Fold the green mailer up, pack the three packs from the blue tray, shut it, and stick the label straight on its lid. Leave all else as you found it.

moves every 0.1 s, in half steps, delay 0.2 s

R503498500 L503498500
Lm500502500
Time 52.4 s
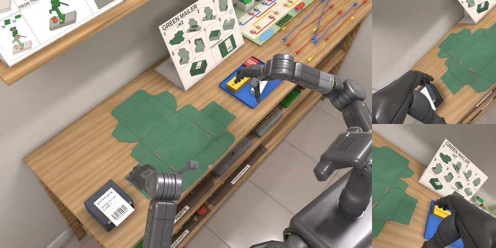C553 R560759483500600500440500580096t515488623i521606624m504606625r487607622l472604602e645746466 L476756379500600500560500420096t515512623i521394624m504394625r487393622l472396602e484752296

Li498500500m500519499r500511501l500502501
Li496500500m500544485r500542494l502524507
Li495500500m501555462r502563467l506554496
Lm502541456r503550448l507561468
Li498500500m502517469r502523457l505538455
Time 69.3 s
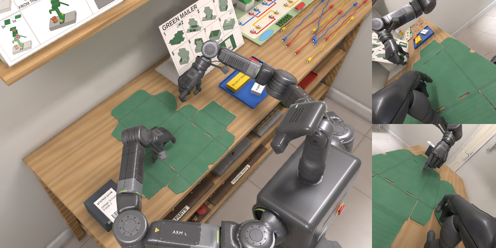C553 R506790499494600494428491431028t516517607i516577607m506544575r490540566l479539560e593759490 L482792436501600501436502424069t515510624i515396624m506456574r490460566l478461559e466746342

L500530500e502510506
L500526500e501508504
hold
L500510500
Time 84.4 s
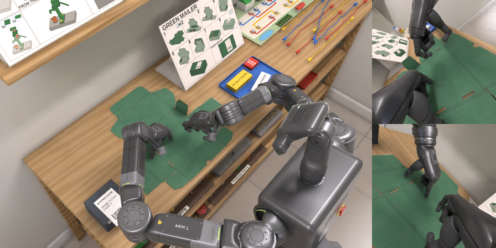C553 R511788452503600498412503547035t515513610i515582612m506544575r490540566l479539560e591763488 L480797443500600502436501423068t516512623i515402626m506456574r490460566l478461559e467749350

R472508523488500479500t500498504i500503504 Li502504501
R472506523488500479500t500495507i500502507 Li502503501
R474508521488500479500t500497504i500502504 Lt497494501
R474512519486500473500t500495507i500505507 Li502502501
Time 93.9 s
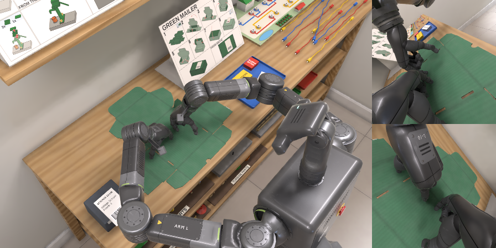C553 R502792459532593483417536542048t514503624i514589625m506544574r490540566l478539560e579757483 L479797443500600502436501423069t515512622i515400625m506456574r490460566l478461559e467749350

hold
Ri502506500
Ri502507500
Ri502508500
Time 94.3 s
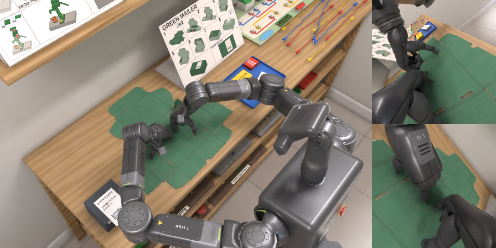C553 R501793459529594484416533543048t515503624i514587625m506544574r490540566l478539560e580758483 L480797443500600502436501423069t514512622i515399625m506456574r490460566l478461559e467749350

Ri502509500 Lt499493501
Ri502510500 Li504511503
Ri502511500
hold
Ri503512499
Ri503513498 Lt500493501
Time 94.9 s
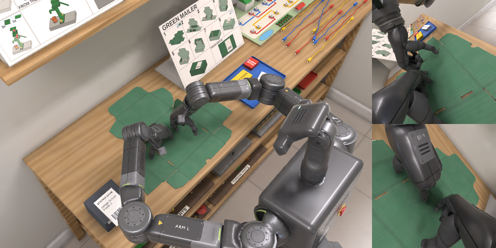C553 R502793459529594484416533543048t515503624i514587626m506544574r490540566l478539560e580758484 L480797443499600502436501423069t514512622i515399625m506456574r490460566l478461559e467749350

Ri503514498
R504524499i503514498
R504506499i503515499
R504488499
R500474500i502514498 Li504510502
R498464501i500505499
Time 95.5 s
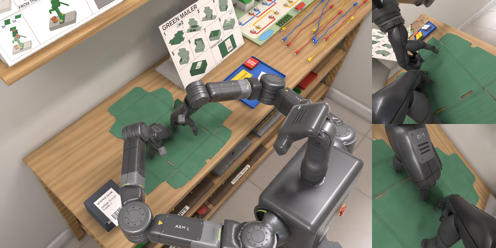C553 R502792459531594484417535543053t515503624i517597625m506544574r490540566l478539560e580757484 L479797443499600502436501423069t515512622i515400625m506456574r490460566l478461559e467749349

R500460500i498493501
R509466492503500503500t500502498i498491501
R534490472506500513500t500507493i498486496 Li502512503
R559510455512498524500t501512484i499486488
